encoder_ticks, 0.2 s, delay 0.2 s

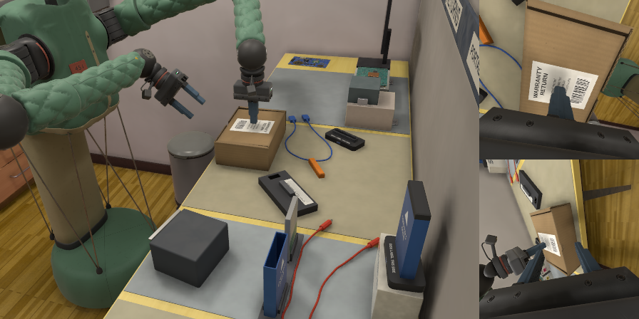R joints 99 46 -97 140 43 -84 2, 645 -86 147, 76 10 -64, -63 -8 -77, 60. L joints 112 21 -115 92 -70 73 -19, 813 -17 104, 1 0 -100, -99 -12 -1, 0. Torso joints 628. Base. Camera 1276 -1111 711, -36 76 -54, 91 41 -4
3176,2568,942,3640,2532,1096,2070,60,3322,2284,741,3096,1249,2881,1835,0,628,0,0,2048

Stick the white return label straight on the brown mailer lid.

3177,2575,944,3648,2537,1092,2069,60,3313,2284,737,3105,1241,2872,1844,0,628,0,0,2048
